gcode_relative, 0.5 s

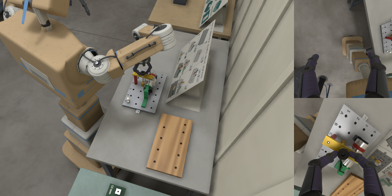R 340 -248 151, -1 0 -100, 76 -64 0, 26, tips 0 -21 146, 0 22 147. L 347 218 396, 0 0 -100, 0 -100 0, 126, tips 0 75 146, 0 -74 147. Base. Camera -347 -782 1207, 44 32 -84, 59 -81 0

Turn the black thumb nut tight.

T1 G91 G1 X0.0 Y0.0 Z0.0 A0.2 B-0.1 C-31.1 S8.2
T1 M100 (thumb) 0.0 14.5 -6.1
T1 M100 (index) 0.0 -22.4 -10.7
T2 G91 G1 X0.3 Y0.0 Z-0.1
